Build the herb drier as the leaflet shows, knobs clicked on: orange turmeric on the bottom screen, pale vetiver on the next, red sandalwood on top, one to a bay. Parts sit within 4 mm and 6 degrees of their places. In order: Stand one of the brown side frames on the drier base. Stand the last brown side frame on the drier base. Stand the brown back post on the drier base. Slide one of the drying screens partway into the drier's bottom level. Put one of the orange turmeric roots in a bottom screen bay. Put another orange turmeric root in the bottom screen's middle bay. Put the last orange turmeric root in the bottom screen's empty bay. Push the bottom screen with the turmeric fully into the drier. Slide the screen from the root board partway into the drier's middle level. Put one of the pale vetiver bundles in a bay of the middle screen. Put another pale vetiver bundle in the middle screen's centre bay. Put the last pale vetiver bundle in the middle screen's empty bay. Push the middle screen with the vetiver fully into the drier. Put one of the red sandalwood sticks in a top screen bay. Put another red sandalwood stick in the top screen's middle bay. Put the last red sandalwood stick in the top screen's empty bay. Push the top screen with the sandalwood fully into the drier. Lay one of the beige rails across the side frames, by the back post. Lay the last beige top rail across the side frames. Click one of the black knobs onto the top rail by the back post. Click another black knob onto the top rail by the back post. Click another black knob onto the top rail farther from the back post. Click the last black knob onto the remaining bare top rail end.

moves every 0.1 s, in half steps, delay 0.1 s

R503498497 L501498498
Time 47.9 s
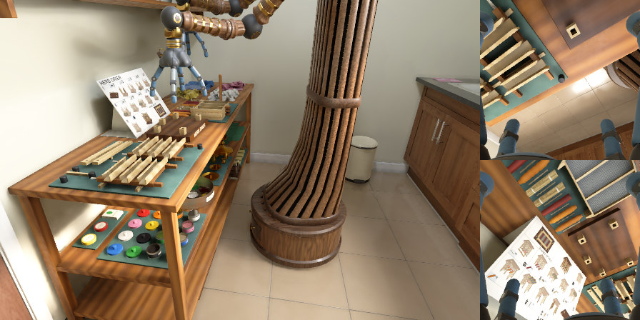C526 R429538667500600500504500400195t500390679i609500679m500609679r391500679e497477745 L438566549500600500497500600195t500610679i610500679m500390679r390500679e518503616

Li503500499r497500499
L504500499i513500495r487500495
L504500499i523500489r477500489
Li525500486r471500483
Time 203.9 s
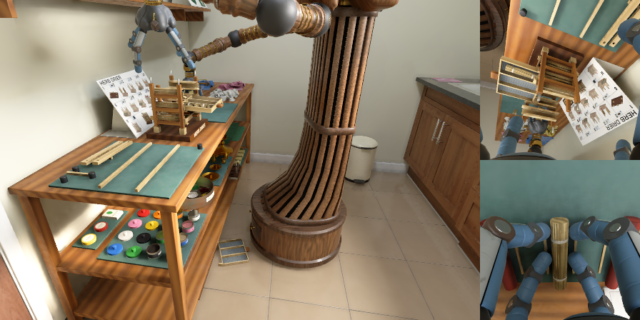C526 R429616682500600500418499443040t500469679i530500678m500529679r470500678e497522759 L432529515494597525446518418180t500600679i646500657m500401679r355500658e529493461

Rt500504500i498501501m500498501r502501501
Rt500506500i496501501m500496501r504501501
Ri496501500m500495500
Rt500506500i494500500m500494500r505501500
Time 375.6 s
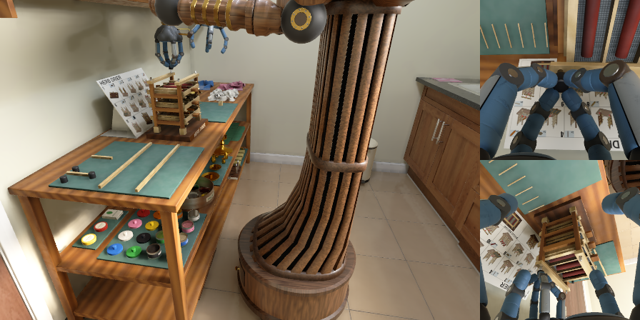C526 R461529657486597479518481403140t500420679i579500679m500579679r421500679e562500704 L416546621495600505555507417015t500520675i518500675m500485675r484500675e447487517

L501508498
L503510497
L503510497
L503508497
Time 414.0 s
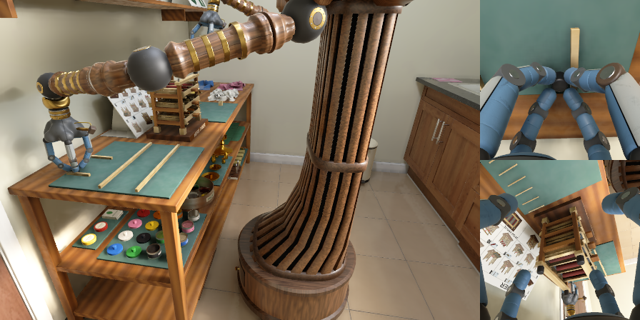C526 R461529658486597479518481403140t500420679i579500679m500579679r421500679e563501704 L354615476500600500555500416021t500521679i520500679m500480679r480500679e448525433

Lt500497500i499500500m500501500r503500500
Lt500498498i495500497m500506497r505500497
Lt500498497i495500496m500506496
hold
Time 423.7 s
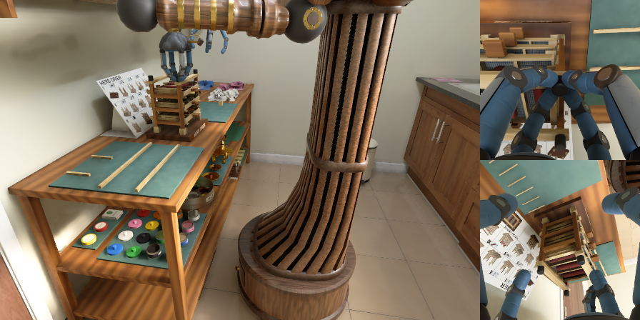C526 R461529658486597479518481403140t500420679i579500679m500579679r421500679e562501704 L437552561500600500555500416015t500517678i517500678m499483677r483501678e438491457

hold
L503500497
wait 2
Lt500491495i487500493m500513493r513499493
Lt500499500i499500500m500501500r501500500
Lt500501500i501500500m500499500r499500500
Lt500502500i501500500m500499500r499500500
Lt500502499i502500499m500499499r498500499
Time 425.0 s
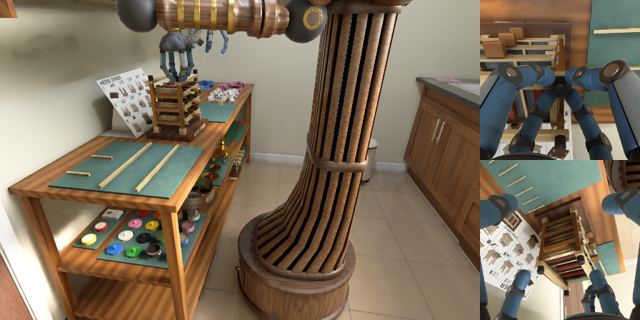C526 R461529658486597478518481403140t500420679i579500679m500579679r421500679e562501704 L437552561500600500555500416029t500525678i524499678m500476678r476501678e438491457

hold
L501498498
hold
Lm500499500
hold
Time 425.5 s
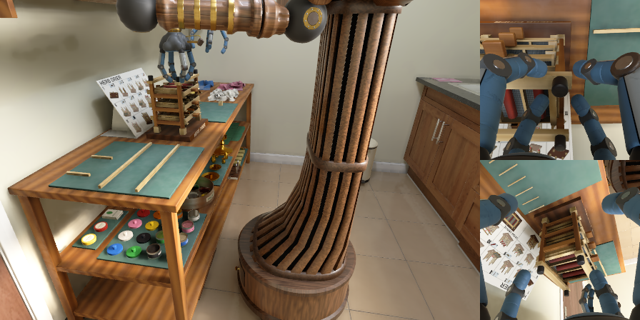C526 R461529658486597479518481403140t500420679i579500679m500579679r421500679e562500704 L437552561500600500555500416053t500536679i536500678m500464679r464500679e438491457

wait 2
L501490498
L503476497
L506460486
L513448465e506472476
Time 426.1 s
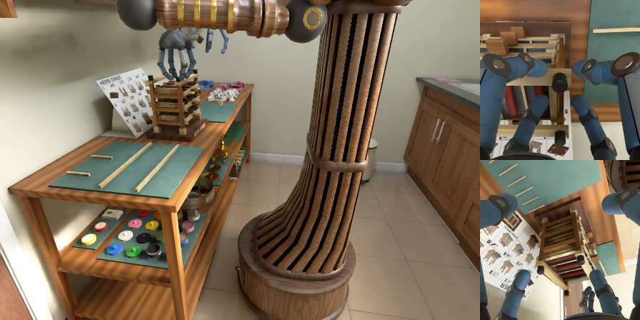C526 R461529658486597478518481403140t500420679i579500679m500579679r421500679e562500704 L438547560500600500555500416053t500536679i536500678m500463679r464500679e439489456

L521448442e510474454
L529458419e516484429
L532468412e520488422
L530474415e521492428
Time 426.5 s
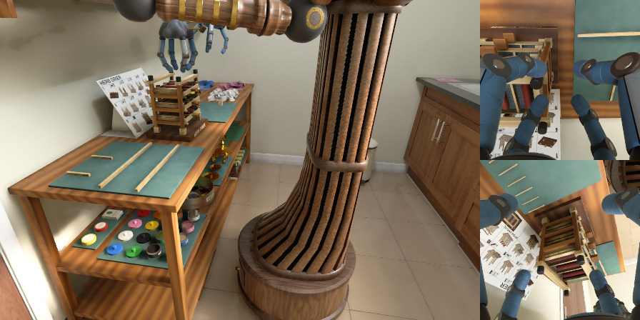C526 R461529658486597478518481403140t500420679i579500679m500579679r421500679e562501704 L442539547499600501555501417053t500536679i536500678m500463679r464500679e441485446

L526478430e519498441
R502500499 L518484453e516484460
L511492474e512474476
L505498488
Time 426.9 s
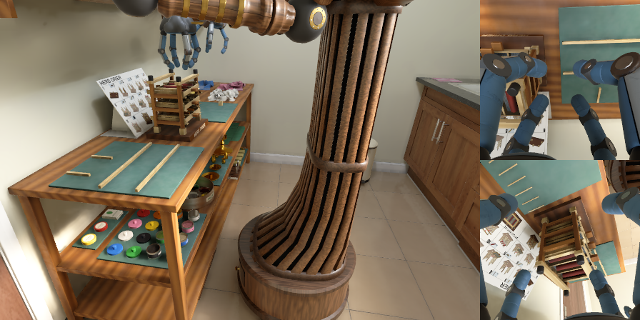C526 R461529658486597478518481403140t500420679i579500679m500579679r421500679e562501704 L447534534499600501555501417053t500536679i536500678m500463679r464500679e445482432

hold
hold
hold
L503498497
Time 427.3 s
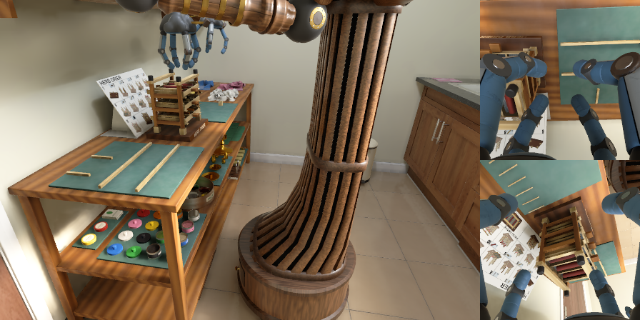C526 R461529658486597478518481403140t500420679i579500679m500579679r421500679e562501704 L447535534500600500555500416053t500536679i536500678m500463679r464500679e446480431

hold
L505498496
hold
hold
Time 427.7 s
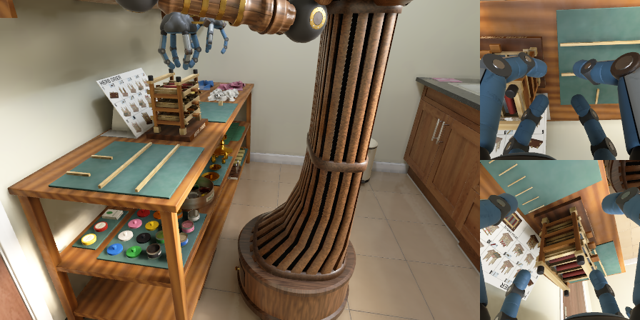C526 R461529658486597479518481403140t500420679i579500679m500579679r421500679e562501704 L447534534500600500555500416053t500536679i536500678m500463679r464500679e446480431

hold
hold
hold
hold
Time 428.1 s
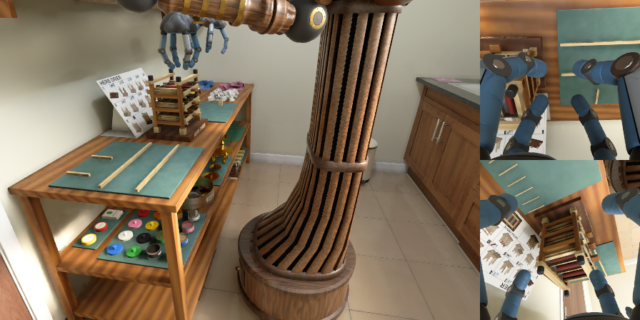C526 R461529658486597479518481403140t500420679i579500679m500579679r421500679e562501704 L447534534500600500555500416053t500536679i536500678m500463679r464500679e446480430

hold
hold
hold
hold
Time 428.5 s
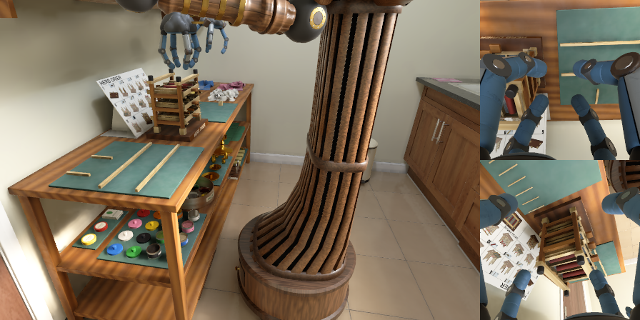C526 R461529658486597479518481403140t500420679i579500679m500579679r421500679e562501704 L447534534500600500555500416053t500536679i536500678m500463679r464500679e446480430

done
